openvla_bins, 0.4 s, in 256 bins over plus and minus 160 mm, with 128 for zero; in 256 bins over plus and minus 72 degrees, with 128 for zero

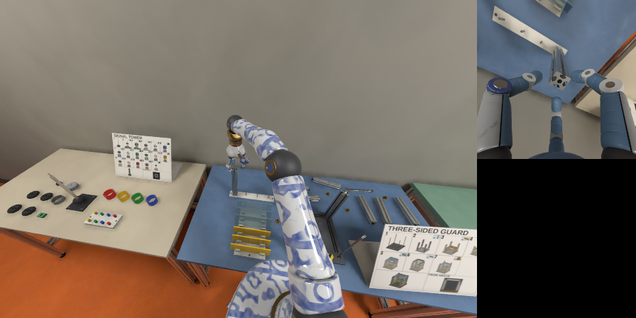R -14 37 843, -1 74 67, -99 -11 11, 49, tips 0 -32 147, 29 16 147, -28 16 147. Base. Camera 854, 0 -74 -67

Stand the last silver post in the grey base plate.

128 140 140 128 128 128 88 128 128 128 128 128 128 128 128 128 128 128 128
